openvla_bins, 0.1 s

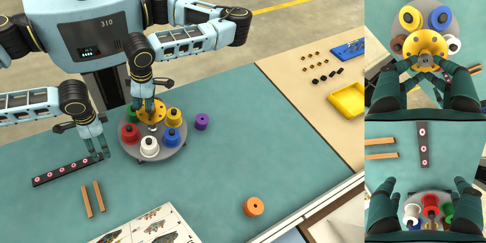R -278 59 712, -7 53 85, -38 -80 47, 112, tips 19 -64 131, 19 64 131, -19 64 131, -19 -63 132. L -122 -56 716, -7 53 84, -7 84 -54, 24, tips 19 20 131, 19 -20 131, -19 -7 127, -19 7 127. Base. Camera 783, 7 -53 -84

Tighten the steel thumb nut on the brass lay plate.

128 128 128 128 128 128 255 128 128 128 128 128 128 128 128 128 128 128 128 130 126 129 125 152 166 21 128 128 128 128 128 128 128 128 128 128 128 128 128 128 128
